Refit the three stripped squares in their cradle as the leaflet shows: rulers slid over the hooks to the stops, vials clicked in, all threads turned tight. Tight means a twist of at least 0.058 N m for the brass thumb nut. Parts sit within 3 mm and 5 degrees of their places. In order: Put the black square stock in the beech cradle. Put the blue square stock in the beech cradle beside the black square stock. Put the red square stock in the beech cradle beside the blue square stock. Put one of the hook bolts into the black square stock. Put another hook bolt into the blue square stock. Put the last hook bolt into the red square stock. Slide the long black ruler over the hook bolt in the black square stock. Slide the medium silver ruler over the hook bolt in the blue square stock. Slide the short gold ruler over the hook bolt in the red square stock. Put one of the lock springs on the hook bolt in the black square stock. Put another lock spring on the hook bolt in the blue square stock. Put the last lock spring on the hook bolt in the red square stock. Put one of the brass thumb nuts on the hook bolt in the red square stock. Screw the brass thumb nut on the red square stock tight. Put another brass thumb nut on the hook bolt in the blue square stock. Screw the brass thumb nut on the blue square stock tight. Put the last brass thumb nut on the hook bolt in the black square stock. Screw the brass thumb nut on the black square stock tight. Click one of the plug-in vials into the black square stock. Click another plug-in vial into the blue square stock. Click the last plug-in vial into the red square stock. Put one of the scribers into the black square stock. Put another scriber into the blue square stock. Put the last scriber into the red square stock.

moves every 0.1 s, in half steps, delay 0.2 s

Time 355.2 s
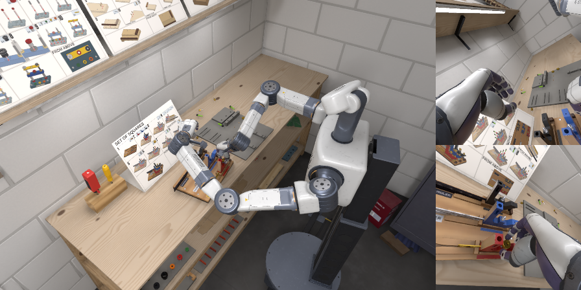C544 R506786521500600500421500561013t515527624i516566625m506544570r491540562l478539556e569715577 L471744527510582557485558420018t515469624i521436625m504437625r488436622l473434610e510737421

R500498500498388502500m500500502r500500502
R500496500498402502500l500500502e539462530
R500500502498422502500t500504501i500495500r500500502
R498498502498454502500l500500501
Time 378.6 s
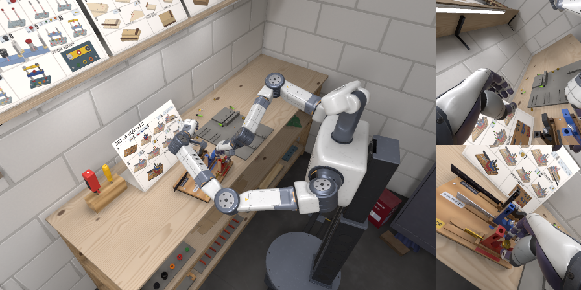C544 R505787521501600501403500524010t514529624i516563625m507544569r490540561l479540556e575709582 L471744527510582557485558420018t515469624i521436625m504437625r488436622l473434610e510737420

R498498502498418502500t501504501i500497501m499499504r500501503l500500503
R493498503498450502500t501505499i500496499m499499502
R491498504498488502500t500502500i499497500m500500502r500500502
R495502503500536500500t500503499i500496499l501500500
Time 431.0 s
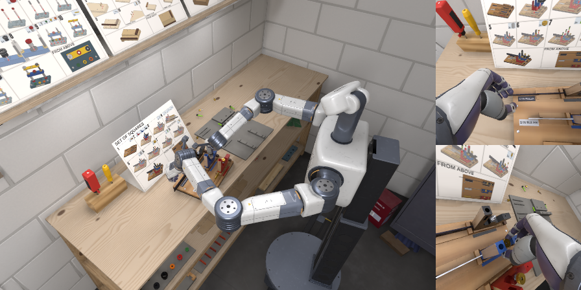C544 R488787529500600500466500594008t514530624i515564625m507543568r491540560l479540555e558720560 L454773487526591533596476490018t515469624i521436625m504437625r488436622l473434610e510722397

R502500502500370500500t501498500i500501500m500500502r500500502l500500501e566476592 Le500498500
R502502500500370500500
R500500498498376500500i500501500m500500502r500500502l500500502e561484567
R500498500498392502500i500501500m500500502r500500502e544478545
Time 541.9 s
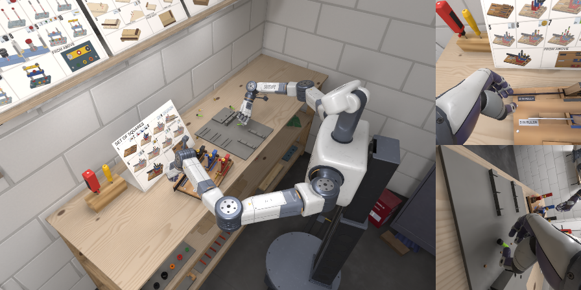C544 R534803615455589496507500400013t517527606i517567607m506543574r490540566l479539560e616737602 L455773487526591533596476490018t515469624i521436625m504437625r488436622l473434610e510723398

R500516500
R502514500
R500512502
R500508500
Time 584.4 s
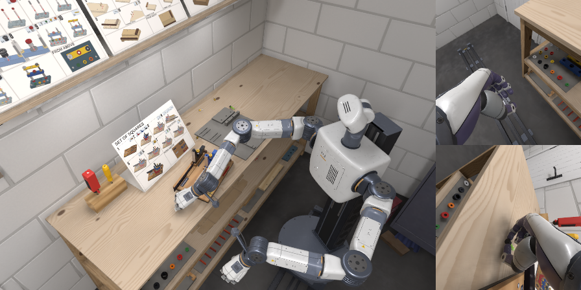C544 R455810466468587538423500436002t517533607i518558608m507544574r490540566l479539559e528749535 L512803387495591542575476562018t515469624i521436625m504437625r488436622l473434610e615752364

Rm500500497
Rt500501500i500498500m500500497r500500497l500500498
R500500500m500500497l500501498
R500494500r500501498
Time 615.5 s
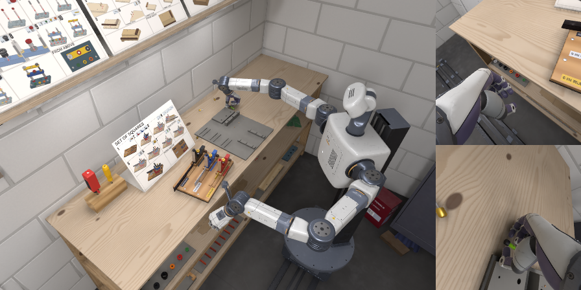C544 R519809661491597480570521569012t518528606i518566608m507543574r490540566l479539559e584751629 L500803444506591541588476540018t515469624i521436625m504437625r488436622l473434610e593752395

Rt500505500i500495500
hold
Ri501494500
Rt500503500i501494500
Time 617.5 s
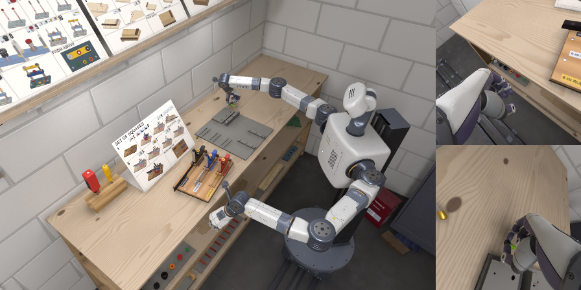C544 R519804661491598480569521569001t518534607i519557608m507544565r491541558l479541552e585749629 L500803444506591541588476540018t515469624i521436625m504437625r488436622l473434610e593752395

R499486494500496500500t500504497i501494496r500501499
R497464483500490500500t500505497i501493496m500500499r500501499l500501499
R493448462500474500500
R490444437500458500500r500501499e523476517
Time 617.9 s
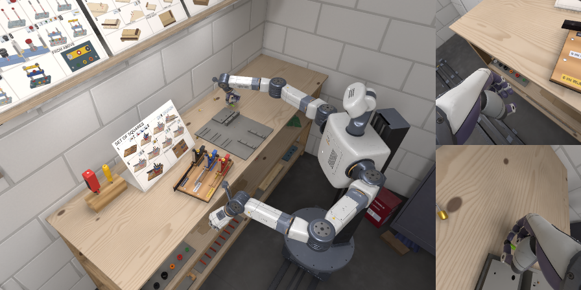C544 R519803661492598480568520570002t518534607i518557608m507545564r490542557l478541552e585748629 L500803444506591541588476540018t515469624i521436625m504437625r488436622l473434610e593752395

R486452414500442500500m500501499e525476517
R483464405500436500500e518488514
R482478401498434500500e513496509
R480484403498436500500e506496503
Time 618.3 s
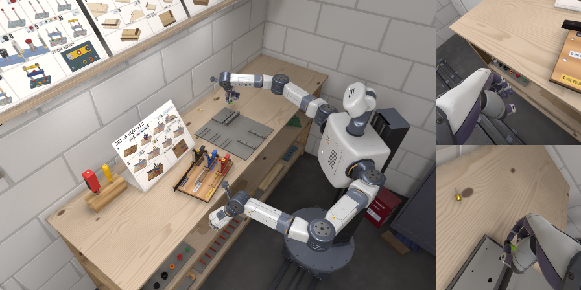C544 R517793648498598478545520587002t518534607i518556608m507545563r490542556l478542551e590744633 L500803444506591541588476540018t515469624i521436625m504437625r488436622l473434610e593753395

R482492401498434500500e502496500
R482496401500434500500e498496498
R483502399500434500500
R481506399498434500500
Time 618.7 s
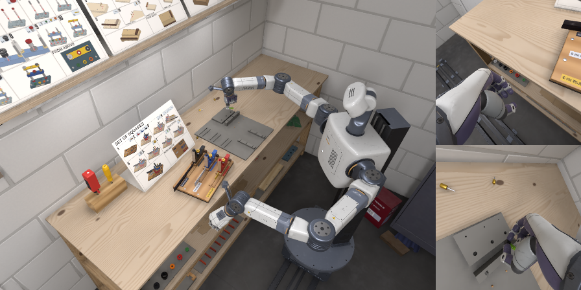C544 R514790629508598479503520598002t518534607i518556608m507545563r490543556l478542551e590744633 L500803444506591541588476540018t515469624i521436625m504437625r488436622l473434610e593752395

R482514401498434500500
R482520403498436500500
R483530405500438502500
R484542411500442502500
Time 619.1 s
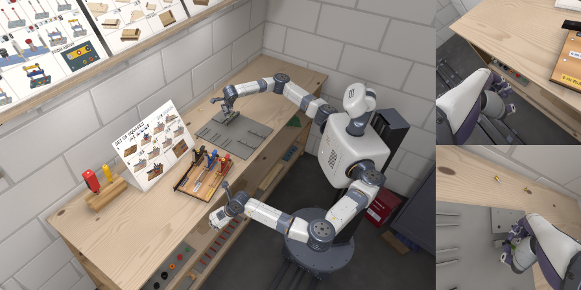C544 R510792610516598485460521589002t518534607i518556608m507545563r490543556l478542551e587744631 L500803444506591541588476540018t515469624i521436625m504437625r488436622l473434610e593752395

R489546431498454500500
R494546458498472500500e491508492
R497534481498488500500e496504497
R499518494500496502500
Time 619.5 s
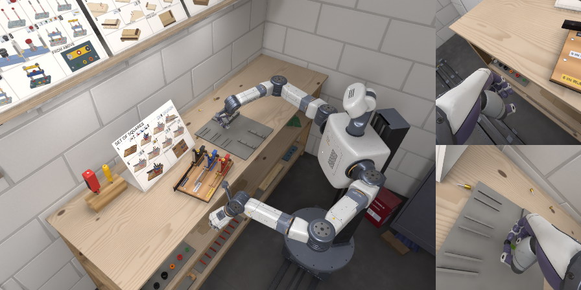C544 R508799594521597491432521570002t518534607i518556608m507545563r490543556l478542551e584746628 L500803444506591541588476540018t515469624i521436625m504437625r488436622l473434610e593752395

hold
hold
R498514502
R497526504
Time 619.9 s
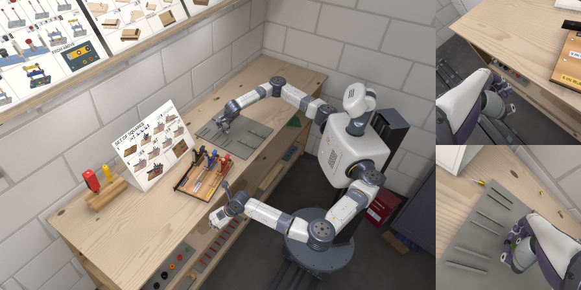C544 R508803593520598492429520568002t518534607i518556608m507545563r490543556l478542551e584747628 L500803444506591541588476540018t515469624i521436625m504437625r488436622l473434610e593752395

R497530504
R498520502
R500510500
hold
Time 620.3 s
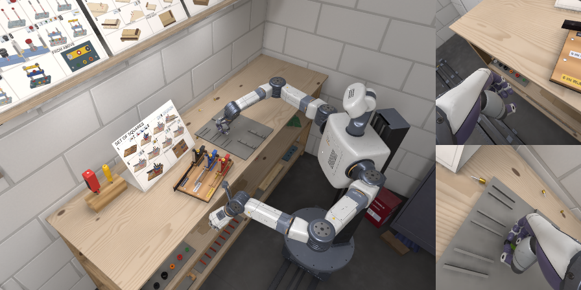C544 R507807593520598491429521568002t518534607i518556608m507545563r490543556l478542551e584748628 L500803444506591541588476540018t515469624i521436625m504437625r488436622l473434610e593752395

hold
R500502500t500502499i501496498
Rt500501500i500499500
Rt500498500i500502500
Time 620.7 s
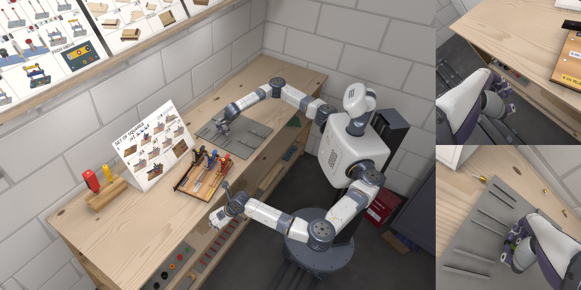C544 R507808593520598491429520568002t518534607i518556608m507545563r490543556l478542551e584748628 L500803444506591541588476540018t515469624i521436625m504437625r488436622l473434610e593752395

Rt500495500i499505500
Rt500493500i499509500m500499503r500499502l500499501
Rt500496500i499509500m500499506r500499504l501497503
Rt500501500i499508500r500499503l500499503
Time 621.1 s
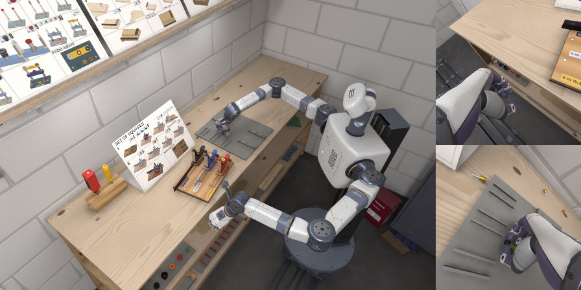C544 R507808593520598491429520568007t518530607i518559607m507545563r490542557l478542551e584748628 L500803444506591541588476540018t515469624i521436625m504437625r488436622l473434610e593752395

Rt500502500i499506501m500500506r500499506l501499506
R500498502m500499505
R500490500m499499505r500499505
R500476500l500500502
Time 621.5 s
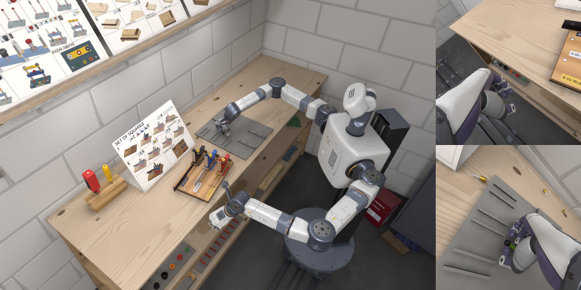C544 R507808593520598491429520568011t518529607i517566607m507544571r490541563l479540557e584748628 L500803444506591541588476540018t515469624i521436625m504437625r488436622l473434610e593752395

R498458500i500498500m500500501
R500458500i501496500
hold
Ri500498500
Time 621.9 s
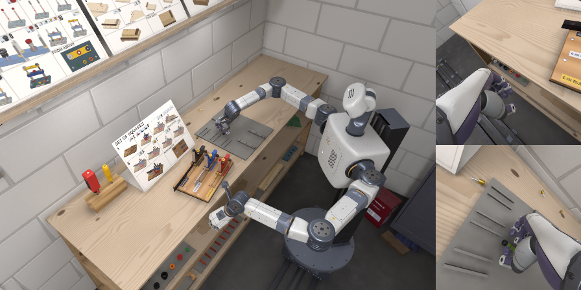C544 R507802593520598491429520568011t518529607i517568608m506543574r490540566l479539560e584747628 L500803444506591541588476540018t515469624i521436625m504437625r488436622l473434610e593752395

hold
hold
R502494500511500498500t500497500i500503500 L496484511500504500500
R504488499523500498500 L489466526500508500500
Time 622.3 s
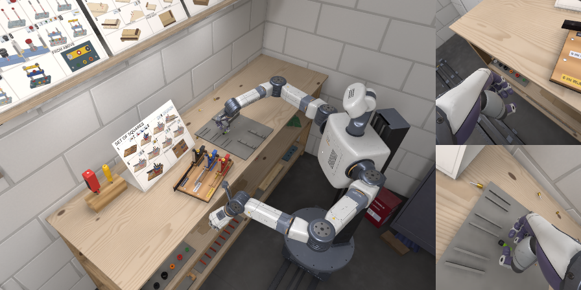C544 R507800593520598491429520568010t518529607i517565608m506543574r490540566l479539560e584747628 L500803444506591541588476540018t515469624i521436625m504437625r488436622l473434610e593752395

R507486497535498499500e477484479 L476450550500512500500
R508490500541498500500 L467450565500516500500
R506494499535496499500 L461454578500522500500
R506498499525498499500 L460460582500524500500
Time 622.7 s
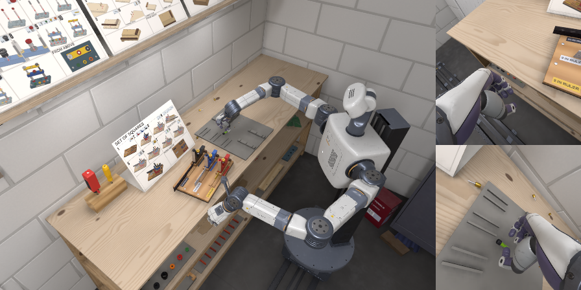C544 R508798594521598507429510570014t518526607i517568608m506543574r490540566l479539560e580744625 L498796451509591541591476535018t515469624i521436625m504437625r488436622l473434610e588749401

R502498500513498498500 L457464587500524500500
L459468586500522500500
L460476584500522502500
L463488576500520502500
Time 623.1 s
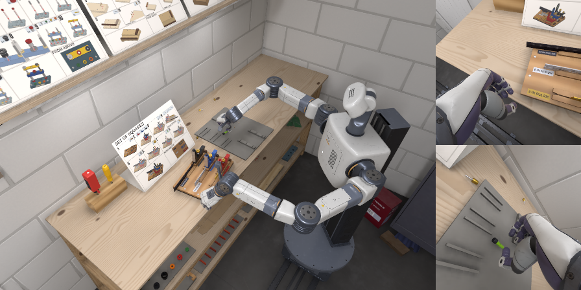C544 R509798594521595522428500569014t518526607i517568608m506543574r490540566l479539560e578744623 L490788467516591539595475520018t515469624i521436625m504437625r488436622l473434610e579747417

L473502558500514502500
L483512537500508500500
L491512515500504500500
hold
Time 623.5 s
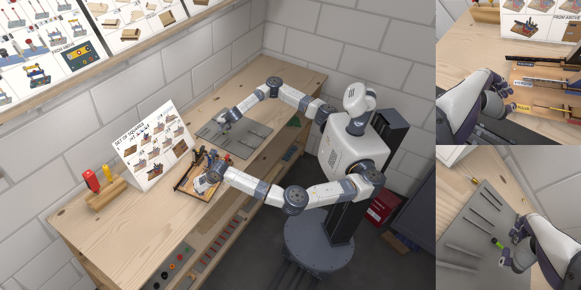C544 R509798594522595522428500569014t518526607i517568608m506543574r490540566l479539560e578744623 L484786480520591537597476508018t515469624i521436625m504437625r488436622l473434610e574746432

L500500500
hold
hold
R498516498510500492500
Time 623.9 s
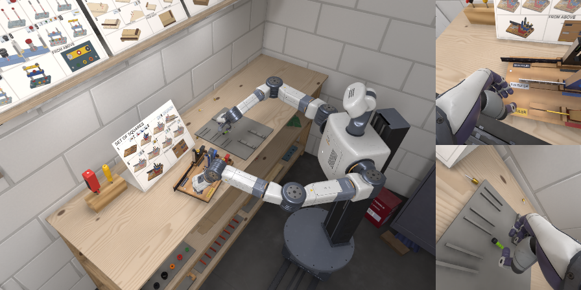C544 R509798594521595522428500569014t518526607i517568608m506543574r490540566l479539560e578744623 L483788481520591537597476507018t515469624i521436625m504437625r488436622l473434610e573747433

R494534497517500485500
R493544497522500480500
R493544497522500480500
R494532497515500487500
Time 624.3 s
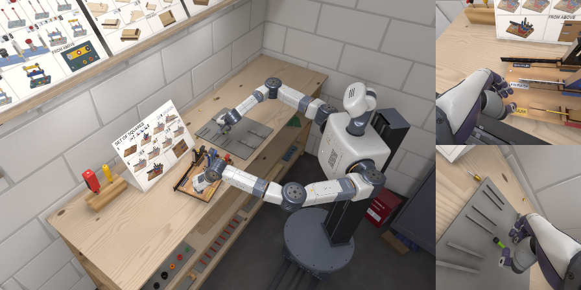C544 R509801594527592529428500569014t518526607i517568608m506543574r490540566l479539560e573746618 L483787481520591537597476507018t515469624i521436625m504437625r488436622l473434610e573747433

R498522500
R500512502
R502510500
R500508500
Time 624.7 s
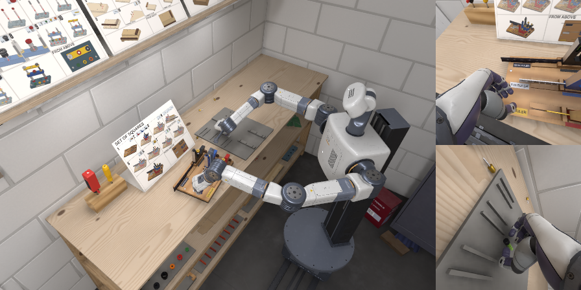C544 R508807594535587536428500569014t518526607i517568608m506543574r490540566l479539560e570748614 L483788481520591537597476507018t515469624i521436625m504437625r488436622l473434610e573747433

hold
hold
Rt500505500i500495500
hold
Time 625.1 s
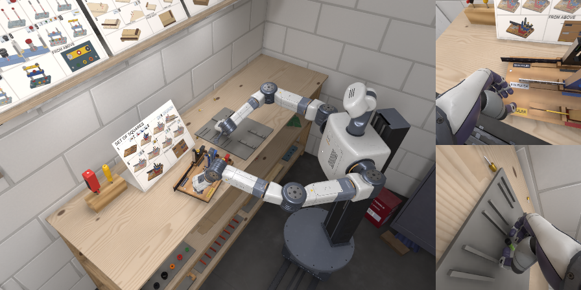C544 R508808594534587536428499569014t517526606i517568608m506543574r490540566l479539560e570748614 L483787481520591537597476507018t515469624i521436625m504437625r488436622l473434610e573747433

Ri501495500
Ri500495500
hold
Rt500502500i500496500
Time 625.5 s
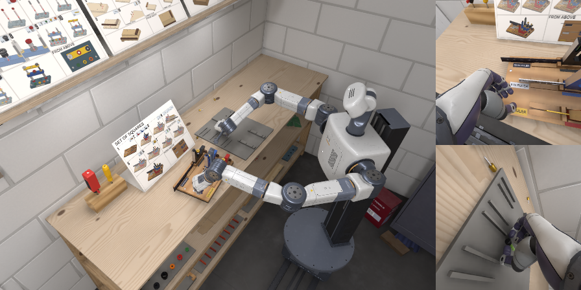C544 R508808594534587536428499569007t517531606i518563607m506543574r490540566l479539560e570748614 L483787481520591537597476507018t515469624i521436625m504437625r488436622l473434610e573747433

Rt500502500i500496501
Rt500503500i500496501
Rt501503500i501496501
R502506498500500498500t501500499i500499499
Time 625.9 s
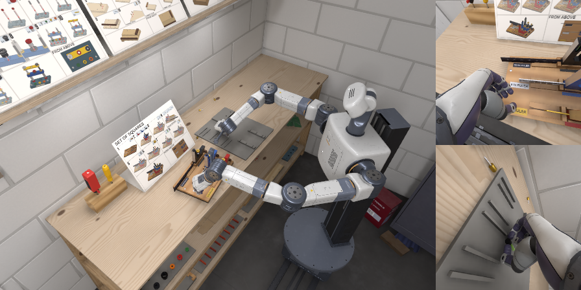C544 R508808594534587536428499569003t517533606i518559608m506543574r490540566l479539560e570748614 L483787481520591537597476507018t515469624i521436625m504437625r488436622l473434610e573747433

R502506498t501502498i501497498m500500498r500501498l500500498
Rm500500497r500500497
Rt500503499m500500497l501500497
Rm500500497r500500497
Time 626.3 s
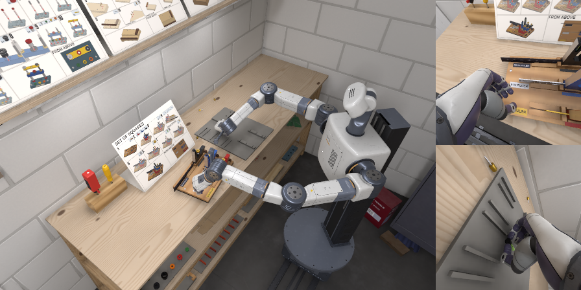C544 R508808594534587536428499570002t518534605i519558607m506543572r490540564l479539558e570748614 L483787481520591537597476507018t515469624i521436625m504437625r488436622l473434610e573747433

R500502500m500500497r500500497l501500498
R500498500i500497499m500500497r500500497l500500498
R500488500
R500474500m500500497r499501498l500500498e502482500
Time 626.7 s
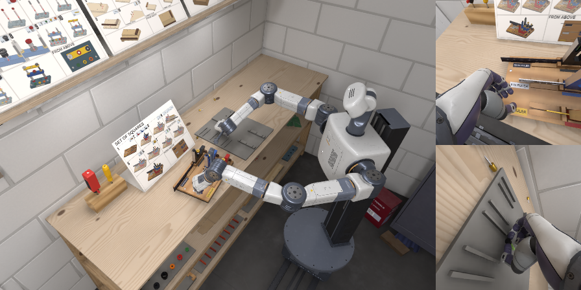C544 R508808594534587536428499569001t517534606i519558607m507543568r491540561l479539555e570748614 L483787481520591537597476507018t515469624i521436625m504437625r488436622l473434610e573747433

R500464500t500501500i500498500m500501498l500501499
R500472500m500501500r500502499
Rr500501500
Rm500500502r500500501l500500501
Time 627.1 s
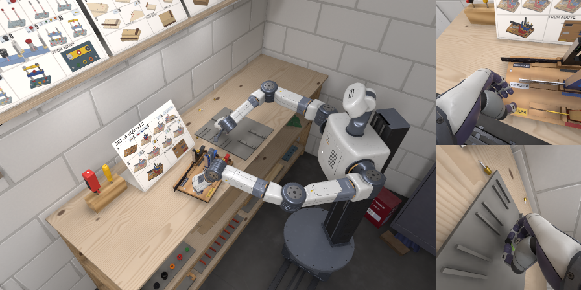C544 R508802594534587536428499569002t517534606i518558608m507544566r490541559l479540554e570745614 L483787481520591537597476507018t515469624i521436625m504437625r488436622l473434610e573747433

hold
hold
R501482484495498507500t501503499i501496499
R501464464485496513500m500500499r500501499l501500499
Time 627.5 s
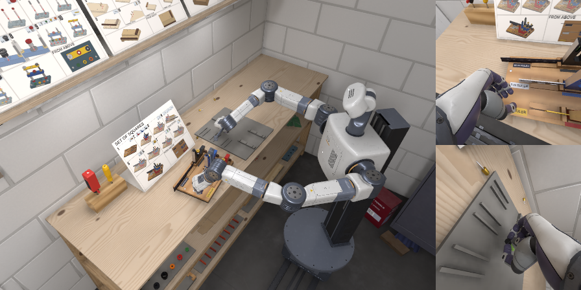C544 R508802594535587536428500569002t517534606i518558608m507544568r490541560l478540555e570745614 L483787481520591537597476507018t515469624i521436625m504437625r488436622l473434610e573747433

R499448439475494522500t501504498i501496498
R497444422468492529500t500504498m500500498
R496446412463490532500r500500499
R497450410461490531500l500501499e512486512
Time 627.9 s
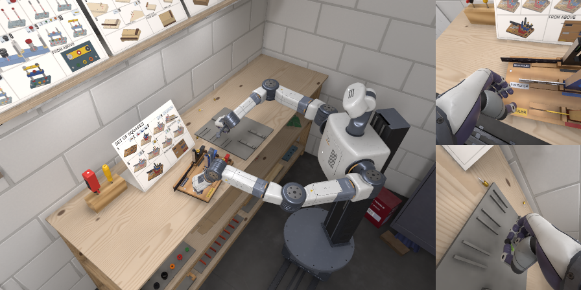C544 R507794583521595525426499567002t518534606i519557608m507544566r490542559l479540554e572743616 L483787481520591537597476507018t515469624i521436625m504437625r488436622l473434610e573747433

R497454408459490531500m500500499r500501499 Le500494500
R497454408459490533500
R497458408459490531500t501505498i501496498r499501499l500500499
R497462410458490531500i501495498m500501499r499500499
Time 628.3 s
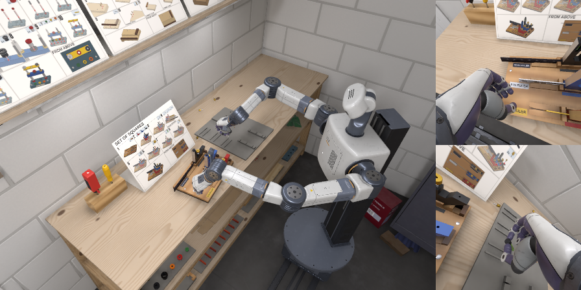C544 R506785564499600500421500561001t517534606i519557608m507544565r490542558l479541553e574741618 L483788481520591537597476507018t515469624i521436625m504437625r488436622l473434610e573746433

R495464407456488530500i500496498m500501498r500500498l500500499
R495466409456488528500t501504499m500500499r500500499e502508502
R495466409456488528500t500505498
R496468406456490528500i501495497
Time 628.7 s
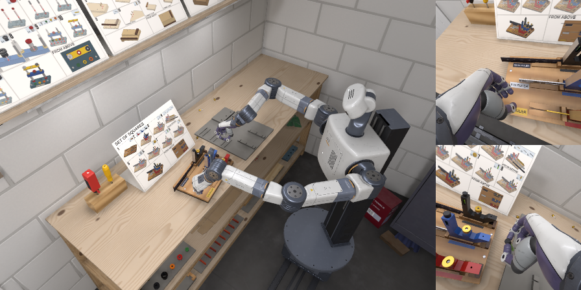C544 R504777546480594471417500556002t518534606i518557608m507545563r490542557l478541552e574743619 L483788481520591537597476507018t515469624i521436625m504437625r488436622l473434610e573746433

R494472405454490528500t501507497i501494497m500500499r500501499
R494476405454488526500i501493497l500501499
R493482411455488524500t501508496i501493496e488530486 Le500502500
R493486417459490523500
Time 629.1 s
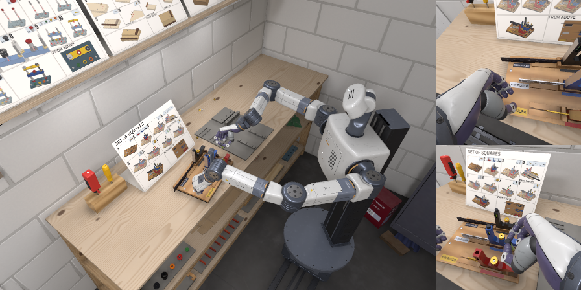C544 R503771526468576444413500550001t517534606i518557608m507545563r490543556l478542551e572748617 L483787481520591537597476507018t515469624i521436625m504437625r488436622l473434610e573746433

R496498438468494516500
R498506457477496512500
R498508479
R500504492495498503500t501505498i501495497
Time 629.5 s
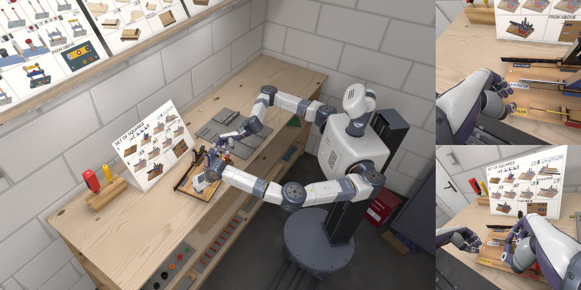C544 R501769512463557427411500545001t517535606i518557608m507545563r490543556l478542551e570753613 L483788481520591537597476507018t515469624i521436625m504437625r488436622l473434610e573746433

Rt501503499i501497498
Rm500500501r500499501l501499501
Rm500500502
R498504502l501499501
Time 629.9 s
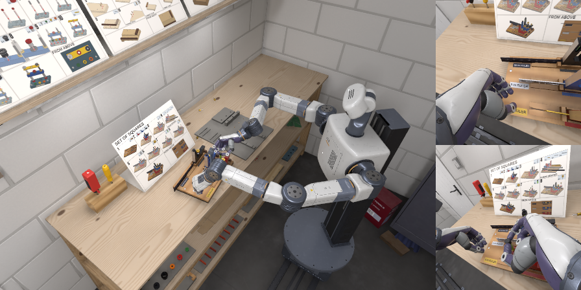C544 R501769511463555425410500544001t517534606i519558608m507545563r490543556l478542551e570755613 L483787481520591537597476507018t515469624i521436625m504437625r488436622l473434610e573746433

R493510503
R493512503500500502500
R496512501
R500508500
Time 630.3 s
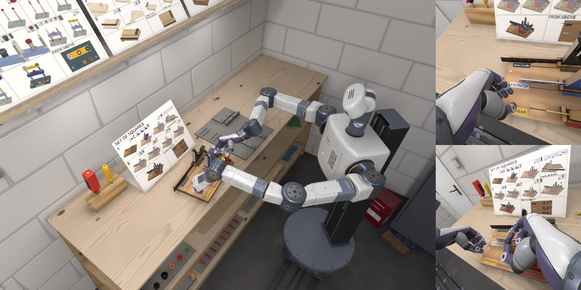C544 R501771512463555425410500544002t517534606i519557608m507545565r490542557l479541552e570755613 L483788481520591537597476507018t515469624i521436625m504437625r488436622l473434610e573746433

R500506500
R500506500
hold
hold
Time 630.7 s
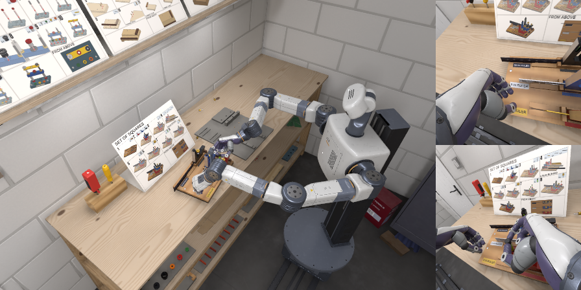C544 R500772512463555425410499544002t517534606i519557608m507545565r490542557l479541552e570756613 L483788481520591537597476507018t515469624i521436625m504437625r488436622l473434610e573746433

hold
R500510500
R500520500
R500526500
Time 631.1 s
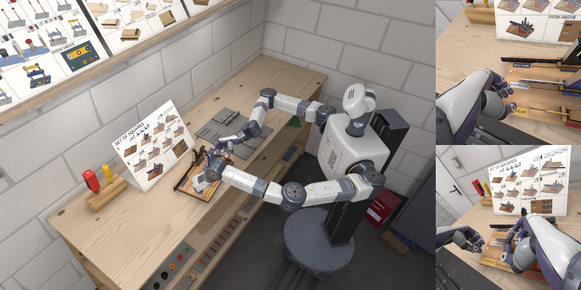C544 R500773512463555425410499544002t518534606i519557608m507545565r490542557l479541552e570757613 L483787481520591537597476507018t515469624i521436625m504437625r488436622l473434610e573746433

R500524500e502506500
R500520500
R500512500
hold
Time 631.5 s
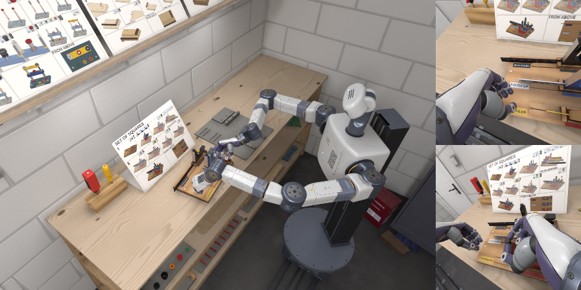C544 R500777512463555425410499544002t518534606i519557608m507545565r490542557l479541552e570758613 L483787481520591537597476507018t515469624i521436625m504437625r488436622l473434610e573746433

hold
R500500500
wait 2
Rt500502500i500498499
Rt500500499i500499500
Rt500498500i500502500
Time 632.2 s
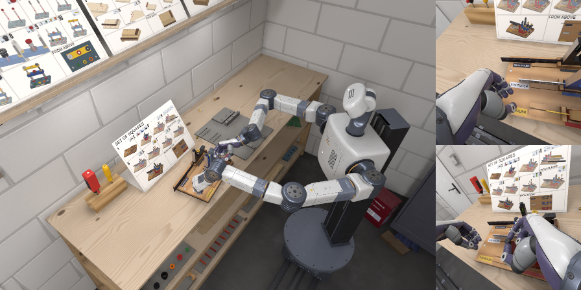C544 R500778512463555425410499544002t518534606i519557608m507545565r490542557l479541552e571759613 L483788481520591537597476507018t515469624i521436625m504437625r488436622l473434610e573746433

Rt500496500i500504500
Rt500493500i499508499m500499502r500500502l500499502
Rt500496500i499506500m500499505l500500503
Rm500500506r500498506l500499503
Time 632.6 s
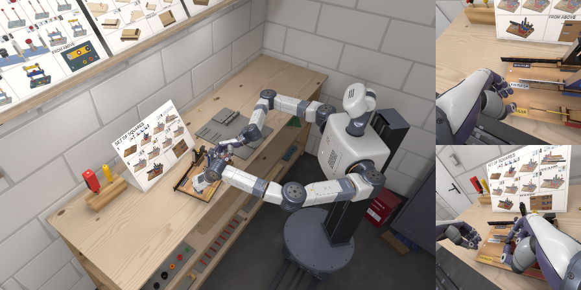C544 R500778512463555425410499544007t517531606i519561608m507545565r490542557l479541552e571759613 L483788481520591537597476507018t515469624i521436625m504437625r488436622l473434610e573746433

Rm500500506r500499504l501498503
R500494500m500500504r500501504l501498503
R500482500m500500503r500500502
R505478497r500500502l500500502
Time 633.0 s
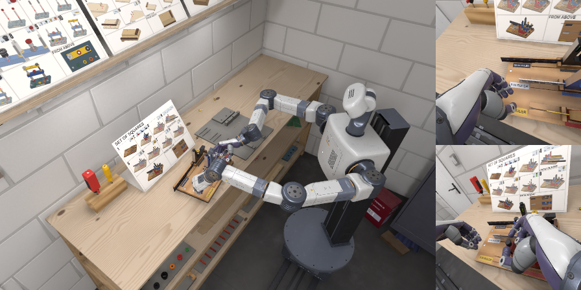C544 R500778512463555425410499544012t518528606i518566608m507544572r490541563l479539556e571759613 L483788481520591537597476507018t515469624i521436625m504437625r488436622l473434610e573746433

R514486492
R521496488r500499501
R521500486r500499501l500501501
R519504487498498498500
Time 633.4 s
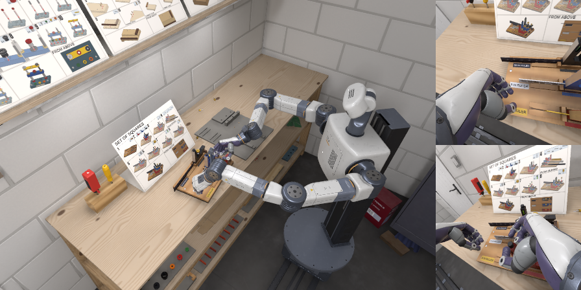C544 R502775511463555425410499544012t518528606i518566608m507544574r490541565l479538559e570758613 L483788481520591537597476507018t515469624i521436625m504437625r488436622l473434610e573746433

R509508494
R502510498
R498512500
R498516498
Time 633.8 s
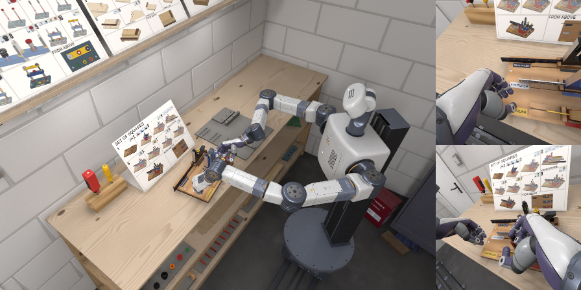C544 R505776509464555425410500543012t518528606i518566608m507544574r490540566l479539559e570759613 L483788481520591537597476507018t515469624i521436625m504437625r488436622l473434610e573746433

R498520498
R498522498i499501501
R498526498i498501502
R499528496
